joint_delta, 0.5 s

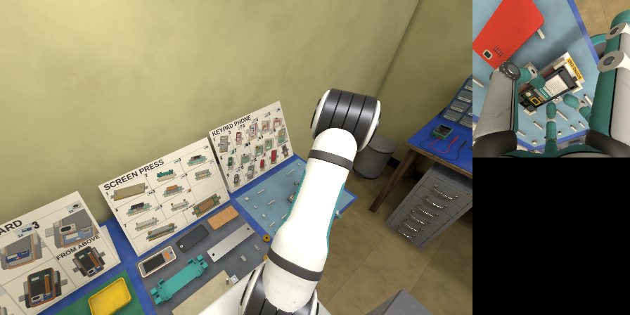R joints 64 40 108 0 32 -156, 284 -455 35, 0 0 -100, -3 100 0, 42, tips 0 -29 132, 112 -37 130, 17 23 132, -17 23 133, -110 -35 132. Torso joints 740. Base. Camera 8 134 850, 58 -43 -69, -60 -80 0

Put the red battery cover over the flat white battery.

R505504473500529490511t500493504i500500500m504506504r496506504l497499497
